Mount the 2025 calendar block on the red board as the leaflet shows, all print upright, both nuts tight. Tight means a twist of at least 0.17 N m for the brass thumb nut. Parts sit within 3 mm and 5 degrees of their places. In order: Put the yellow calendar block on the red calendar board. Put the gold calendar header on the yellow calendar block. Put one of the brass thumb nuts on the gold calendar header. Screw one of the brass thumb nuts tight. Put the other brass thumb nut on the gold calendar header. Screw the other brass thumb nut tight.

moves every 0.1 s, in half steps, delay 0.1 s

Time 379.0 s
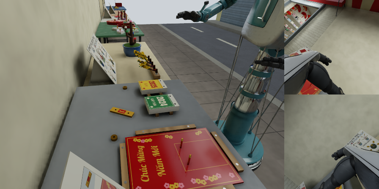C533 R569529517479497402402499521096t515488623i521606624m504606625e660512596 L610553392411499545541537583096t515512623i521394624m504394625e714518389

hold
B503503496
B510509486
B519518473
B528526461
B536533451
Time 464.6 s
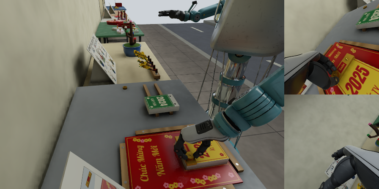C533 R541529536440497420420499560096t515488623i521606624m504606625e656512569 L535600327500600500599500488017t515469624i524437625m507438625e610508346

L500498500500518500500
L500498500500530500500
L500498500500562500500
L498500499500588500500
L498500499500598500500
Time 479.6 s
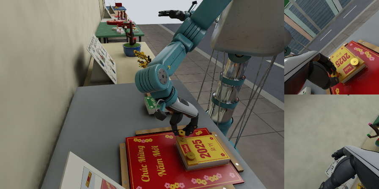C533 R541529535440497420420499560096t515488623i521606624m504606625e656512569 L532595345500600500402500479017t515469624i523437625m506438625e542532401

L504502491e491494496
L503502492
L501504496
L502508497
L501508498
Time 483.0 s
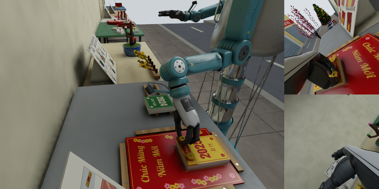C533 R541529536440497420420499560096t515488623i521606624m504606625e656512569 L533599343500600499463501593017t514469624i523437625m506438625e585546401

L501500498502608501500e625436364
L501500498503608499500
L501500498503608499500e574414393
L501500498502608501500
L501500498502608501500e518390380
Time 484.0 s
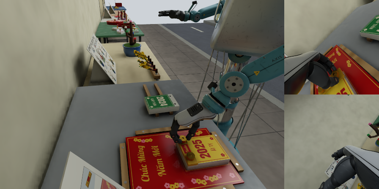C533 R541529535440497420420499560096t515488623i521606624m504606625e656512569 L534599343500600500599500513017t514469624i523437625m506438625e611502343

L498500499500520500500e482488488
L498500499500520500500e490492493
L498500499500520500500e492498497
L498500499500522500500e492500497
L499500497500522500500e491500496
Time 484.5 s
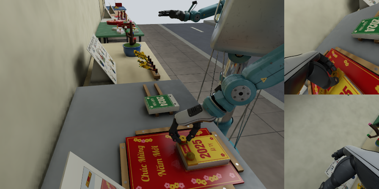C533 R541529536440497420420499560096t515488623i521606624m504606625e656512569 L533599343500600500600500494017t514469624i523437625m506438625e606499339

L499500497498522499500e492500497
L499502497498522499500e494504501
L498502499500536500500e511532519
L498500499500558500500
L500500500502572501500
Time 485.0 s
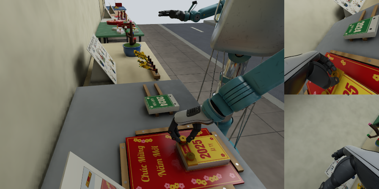C533 R541529536440497420420499560096t515488623i521606624m504606625e656512569 L533599342501600500595499467017t515469624i524437625m506438625e606501340

L500502500502586501500
L499502502500600500500
L499500502498608499500e402506485
L499500502498610499500
L497500501500610500500
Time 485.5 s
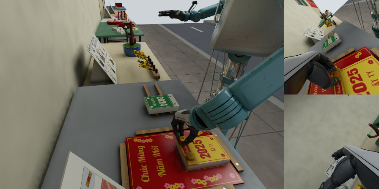C533 R541529535440497420420499560096t515488623i521606624m504606625e656512569 L533599342499600500536500407017t514470624i523438625m506438625e593509342

L499500502499608497500t501487496
L500500500498598499500
L498500499498582499500
L498500499498562499500
L500500500498544499500e469492503
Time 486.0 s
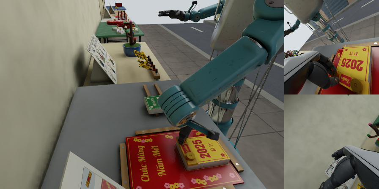C533 R541529536440497420420499560096t515488623i521606624m504606625e656512569 L533599343499600501452500413017t515469624i523437625m506438625e570509343

L500500500498524499500
hold
hold
L501500498500496500500t500492498i499504499m500503499
L501502498500492500500t500499500i500501500m500501500
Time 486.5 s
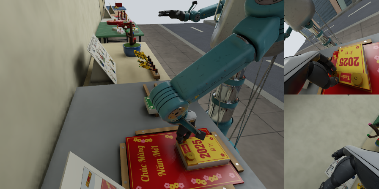C533 R541529536440497420420499560096t515488623i521606624m504606625e656512569 L533599343500600500439500421017t515469624i523437625m506438625e566508344

L501502498500482500500t500501500i500499500m500499500
L501502498500470500500t500501500i500499500m500499500
L501502498500452500500t500502500i500498500m500498500
L500502500500432500500t501502500i500497500m500498500
L502502501500414500500t501507500i500493500m500492500
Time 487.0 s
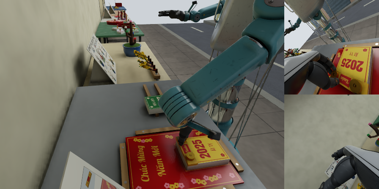C533 R541529536440497420420499560096t515488623i521606624m504606625e656512569 L533599342500600500466500406022t514472624i524435626m506435626e570509343

L502500501500400500500e586500490
L503500499500394500500
L501500498499394502500
L500500500499394502500e600494509
L501498503501396503500
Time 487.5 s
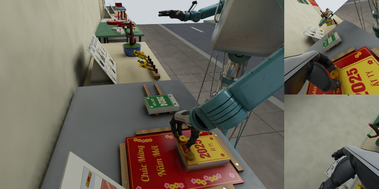C533 R541529535440497420420499560096t515488623i521606624m504606625e656512569 L533600342501600499555499417035t515478624i524429626m506428626e593510342

L501498503501412503500e574494516
L500500500501430503500
L499502502500438500500
L499502502500448500500
L498498503501464503500e481452471
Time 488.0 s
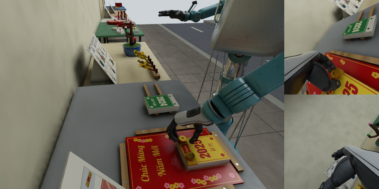C533 R541529536440497420420499560096t515488623i521606624m504606625e656512569 L534600342501600500597499474035t515478624i524428626m506428626e608505343

L499498504502474501500e492480487
L499498504502476501500e523516516
L499500502502474501500
L501500498500474500500e547552548
L501500498498476499500
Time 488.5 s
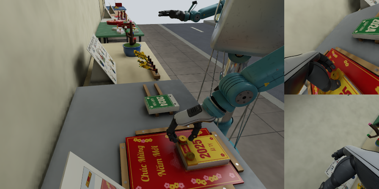C533 R541529536440497420420499560096t515488623i521606624m504606625e656512569 L533599343500600501600500500035t515478624i524428626m506428626e611504344

L500500500498476499500
L500502500500474500500
L499500502500452500500
L497500501500420500500e518606642
L502502501498400499500e491600646
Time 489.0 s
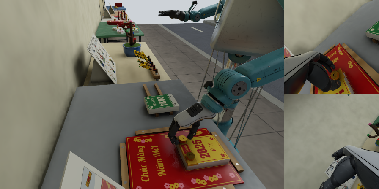C533 R541529535440497420420499560096t515488623i521606624m504606625e656512569 L533599343500600501594500534035t515478624i524428626m506428626e620520361

L503502502498392499500e469572607
L500500500498392499500e453548563
L497500498498392499500e437538533
L497498498497394501500e419540538
L496498499497394501500
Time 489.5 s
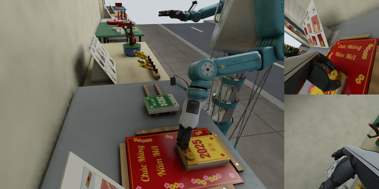C533 R541529535440497420420499560096t515488623i521606624m504606625e656512569 L533600343500600501523499597035t515478624i524428626m506428626e611538385

L497500501498392499500
L497500501499392497500e380522540
L497500501499394497500
L498500499499394497500
L498500499501394498500
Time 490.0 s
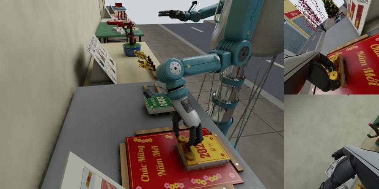C533 R541529535440497420420499560096t515488623i521606624m504606625e656512569 L533600343499600500431500572035t515478624i524428626m506428626e583545397

L497498498500394500500
L497498498500404500500
L497498498501418498500e411464489
L498500499501438498500e425466498
L498500503500458500500e449474497
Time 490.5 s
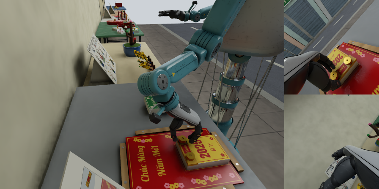C533 R541529535440497420420499560096t515488623i521606624m504606625e656512569 L533599342500600500400500494035t515478624i524428626m506428626e555539395

L499500502498476499500
hold
hold
hold
Lt500496500i500505500m500505500
Lt500490500i500510500m500510500
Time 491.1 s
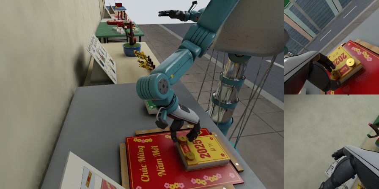C533 R541529536440497420420499560096t515488623i521606624m504606625e656512569 L533600343500600500402500479035t515478624i524429626m506428626e548535395

Lt500498500i500502500m500501500
Lt500493499i500503499m500503499
Lt501489497i499505498m500505498
Lt501484496i499508498m500509497
hold
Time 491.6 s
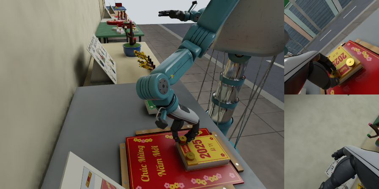C533 R541529536440497420420499560096t515488623i521606624m504606625e656512569 L533600343500600500402500479019t515470624i523436625m506436625e548535395

Lm500504499
L501498498500502500500t501488497
L501498498500512500500t501492498i500504499m500502499e496500514
L500500500500528500500e494502530
L500500500500546500500e504508544
L500498500500566500500
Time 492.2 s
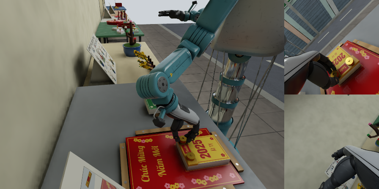C533 R541529535440497420420499560096t515488623i521606624m504606625e656512569 L533600342500600500401500489018t515469624i524437625m506437624e548535398

L500498500500586500500
L501498498500602500500
L501498498499608502500t501491498i499505499e612536534
L499498497499608502500t501489497i499506499m500504499e641532494
L498498496499608502500t501487496i499507498e662520445
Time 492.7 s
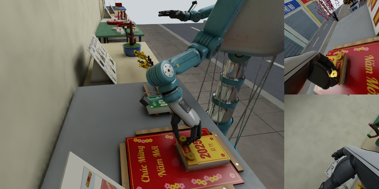C533 R541529536440497420420499560096t515488623i521606624m504606625e656512569 L533599343500600500424500565018t515470624i524437625m506437624e566543410

L499498497499608502500t502486496m500505499e669496402
L499498497500608500500e659468371
L501500498503608499500e632446374
L501500498504608501500
L501500498503608502500e583424394
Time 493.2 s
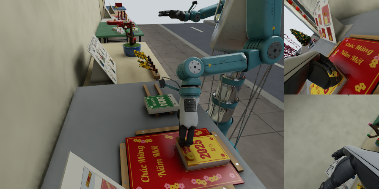C533 R541529535440497420420499560096t515488623i521606624m504606625e656512569 L533599343501600499514501599017t516470624i524438625m506438625e606540386

L500500500502608501500
L498500499502608501500e525390365
L499500497502608501500
L499500497502596501500t499487496
L499500497503564499500
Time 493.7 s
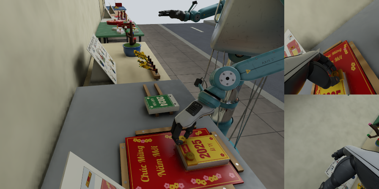C533 R541529535440497420420499560096t515488623i521606624m504606625e656512569 L533600343500600499591500541017t517469624i524437625m506438625e618515354

L499498497503534499500
L499500497503520499500
L501500498501518498500
L501500498500518500500e481480485
L501500498500520500500e490492493
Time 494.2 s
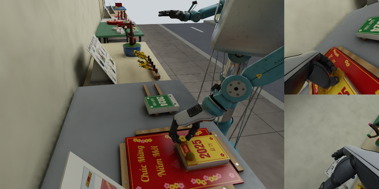C533 R541529536440497420420499560096t515488623i521606624m504606625e656512569 L533600343500600500600500504017t516469624i524437625m506437625e607500340

L500500500500520500500e491496496
L501500498498518499500e491498496
L501500498500518500500e492498497
L499500497501520498500
L499500497500524500500e503514507
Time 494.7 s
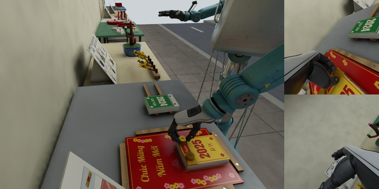C533 R541529536440497420420499560096t515488623i521606624m504606625e656512569 L533600343500600500599500487017t516469624i524437625m506437625e605498339

L498500499500544500500
L500500500500566500500
L500500500500580500500
L500500500500594500500
L498500499500604500500
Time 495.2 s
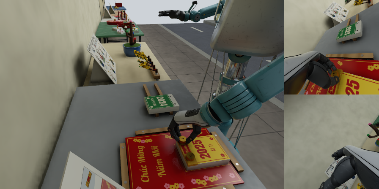C533 R541529536440497420420499560096t515488623i521606624m504606625e656512569 L533600342500600500582500443017t516469624i524437625m506437625e604508344

L497500501500608500500
L499500502498608499500e394494489
L499500502498610499500
L498500499498606499500t498487496
L498500499498592499500
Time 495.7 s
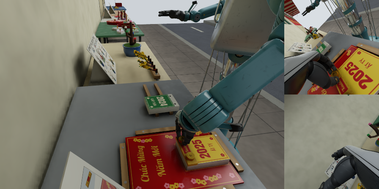C533 R541529535440497420420499560096t515488623i521606624m504606625e656512569 L533600342499600500498500400017t516469624i524437625m506437625e580510342

L498500499498574499500
L498500499498554499500
L500500500498536499500
hold
hold
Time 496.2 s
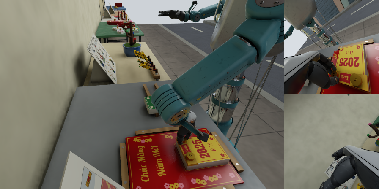C533 R541529536440497420420499560096t515488623i521606624m504606625e656512569 L533600342500600501441500420017t515469624i524437625m506437625e567509344

L500500500500498500500t500489496m500504498
L500498500500492500500t500495498i499503499m500502499
L500498500498482499500t500501500i500499500m500500501
L500498500498470499500m500499500
L500498500500450500500t500501500i500498500m500498500
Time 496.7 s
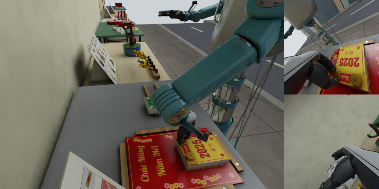C533 R541529535440497420420499560096t515488623i521606624m504606625e656512569 L533600342500600500444500417019t515470624i524436625m506436625e567509344

L500500500500432500500t500502500i500498500m500498499
L503502499499414502500t501503500i500496500m500496500e567498487
L503502499499400502500t501507500i500494500m500494500
L503500499500396500500
L500500500502394501500
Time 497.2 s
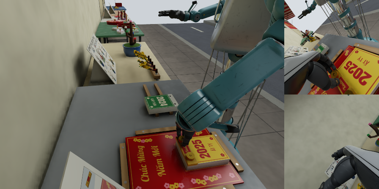C533 R541529536440497420420499560096t515488623i521606624m504606625e656512569 L533600342500600499509499400028t515474624i524432625m506431625e582509342

L500500500501394503500e601494507
L502500501499396502500i500499500m500499500
L502498501499412502500e575496517
L502500501499430502500
L500502500500438500500e529486503
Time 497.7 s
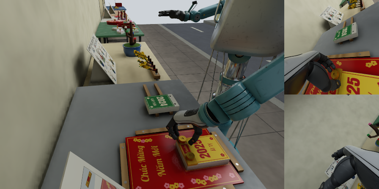C533 R541529536440497420420499560096t515488623i521606624m504606625e656512569 L533599342501600500586499448035t515478624i524428625m506428625e606508344

L499500502502444501500e522484500
L499500504501450503500
L499498504501454503500
L498498503502456501500
L500500500500456500500
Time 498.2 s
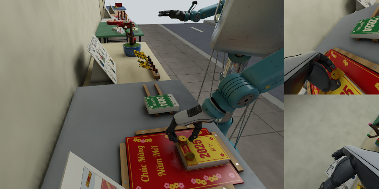C533 R541529535440497420420499560096t515488623i521606624m504606625e656512569 L533599343500600500600500496035t515478624i524428625m506428625e614508347

L498502499498442499500
L498502499498416499500
L502502501498398499500e487598653
L505502503499392497500e467566608
L500500500498392499500e453544563
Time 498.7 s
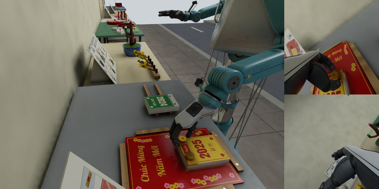C533 R541529536440497420420499560096t515488623i521606624m504606625e656512569 L533599343500600501582499558035t515478624i524428625m506428625e619533380

L498500499498392499500e441532528
L497498498498394499500e426530513
L497498498497394498500e407534527
L497500498497394498500
L497500501498394499500
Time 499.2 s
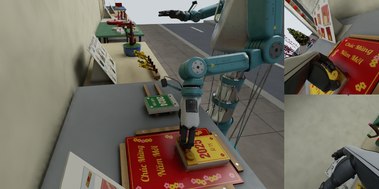C533 R541529535440497420420499560096t515488623i521606624m504606625e656512569 L533599342499600501495499600035t515478624i524428625m506428625e602542391

L497500501501394498500
L497500501501394498500e380496511
L497500498501394498500
L497498498499394497500
L497498498501402498500
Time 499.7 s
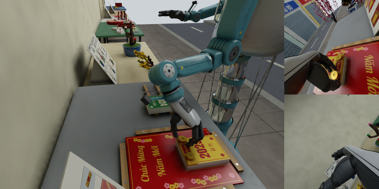C533 R541529536440497420420499560096t515488623i521606624m504606625e656512569 L533600342499600500414499551035t515478624i524428625m506428625e571544397

L497498498500416500500e407466491
L498500499500436500500e423466499
L499500502501456498500e445472497
L500498500501474498500
hold
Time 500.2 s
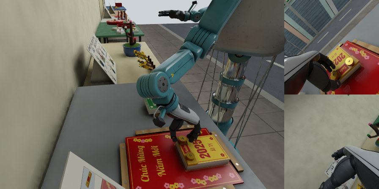C533 R541529536440497420420499560096t515488623i521606624m504606625e656512569 L533599342500600500401500483035t515478624i524428625m506428625e549536395

hold
hold
Lt500497500i500503500m500503500
Lt500492500i500508500m500509500
Lt500489500i500511500m500512500
Lt500498500i500503500m500501500
